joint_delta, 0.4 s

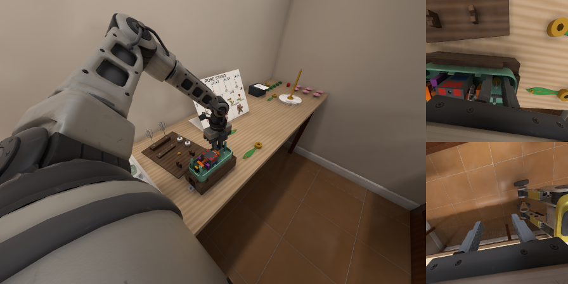R joints 103 56 -76 124 -69 106 -17, 328 -201 345, 0 0 -100, -100 0 0, 60. L joints -63 130 24 94 -70 47 -72, 435 369 97, 0 0 -100, 99 -15 0, 20. Torso joints 469. Base. Head 45 42. Camera 99 59 549, 52 53 -67, 71 -71 0

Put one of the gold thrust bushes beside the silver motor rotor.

R500501500500500500500500 L542490494517505529498501 E499500
